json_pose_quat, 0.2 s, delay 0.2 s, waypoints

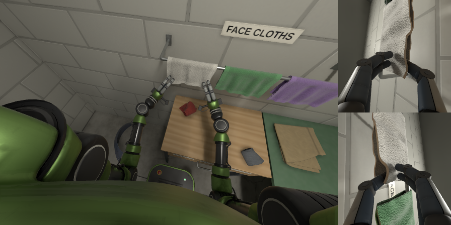R 573 -65 1169, 52 54 66, -79 1 61, 4, tips 0 -10 146, 12 10 147, -12 12 147. L 572 124 1158, 51 -55 66, 79 0 -62, 12, tips 0 15 145, 12 -12 147, -12 -15 146. Base. Head 14 60. Camera 97 16 1637, 48 12 -87, 24 -97 0
{"right": {"position": [0.573, -0.065, 1.169], "rotation": [0.578, 0.030, 0.411, 0.704], "gripper": 0.004, "thumb": [0.000, -0.010, 0.146], "index": [0.012, 0.010, 0.147], "middle": [-0.012, 0.012, 0.147]}, "left": {"position": [0.572, 0.124, 1.158], "rotation": [0.575, -0.031, 0.410, -0.707], "gripper": 0.012, "thumb": [0.000, 0.015, 0.145], "index": [0.012, -0.012, 0.147], "middle": [-0.012, -0.015, 0.146]}, "base": [0.000, 0.000, 0.000], "head": [0.243, 1.046]}

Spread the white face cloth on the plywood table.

{"right": {"position": [0.574, -0.066, 1.167], "gripper": 0.000, "thumb": [0.000, -0.007, 0.146], "index": [0.012, 0.000, 0.147], "middle": [-0.012, 0.005, 0.146]}, "left": {"position": [0.573, 0.124, 1.156], "gripper": 0.000, "thumb": [0.000, 0.007, 0.146], "index": [0.012, -0.003, 0.147], "middle": [-0.012, -0.007, 0.147]}, "base": [0.000, 0.001, 0.000]}
